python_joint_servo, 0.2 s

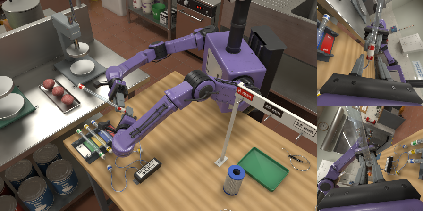R joints 76 9 112 60 133 54 -30, 595 164 190, -4 100 -3, 50 0 -87, 18. L joints 130 9 -15 69 117 -132 161, 570 199 180, -14 -95 -27, -54 -16 83, 34. Torso joints 650. Base. Camera 569 993 1015, -12 -69 -71, -98 18 -2
right.servo_j([1.321, 0.158, 1.951, 1.048, 2.315, 0.951, -0.526])
right.gripper.move(0.018)
left.servo_j([2.263, 0.157, -0.255, 1.200, 2.046, -2.312, 2.806])
left.gripper.move(0.034)
torso.move(0.650)
base.move(0.000, 0.000, 0.000)

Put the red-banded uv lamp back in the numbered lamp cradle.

right.servo_j([1.349, 0.196, 1.915, 1.095, 2.309, 0.893, -0.388])
right.gripper.move(0.000)
left.servo_j([2.262, 0.175, -0.278, 1.151, 2.024, -2.311, 2.803])
base.move(0.000, 0.000, -0.001)
